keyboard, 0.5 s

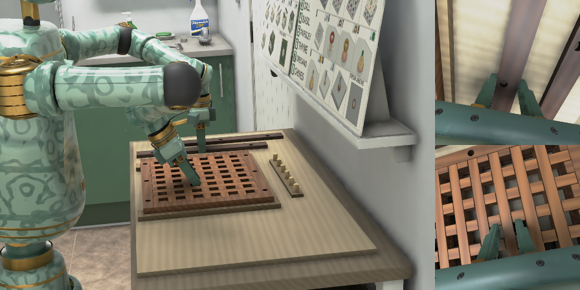R -85 560 1646, 49 87 7, 12 1 -99, 27. L -76 578 1976, 0 100 1, -9 -1 100, 36. Base. Camera 606, -2 28 96, 100 5 0

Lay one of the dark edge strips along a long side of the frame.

R> d58 r29 s14 k1 q6 j2 x2 L> d13 r40 s27 q9 x10
